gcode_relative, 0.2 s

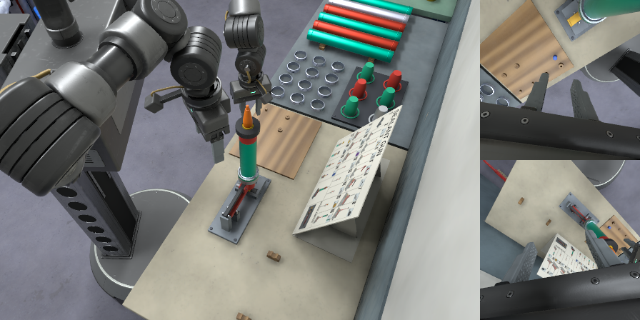R 379 -227 513, 0 0 -100, -48 88 0, 75. L 453 96 247, 0 0 -100, -95 -31 0, 35. Base. Camera 472 -693 1109, -4 58 -82, 100 4 -2

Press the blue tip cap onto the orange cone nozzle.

T2 G91 G1 X0.0 Y11.7 Z-53.6 A-0.1 B0.1 C5.5 S35.0
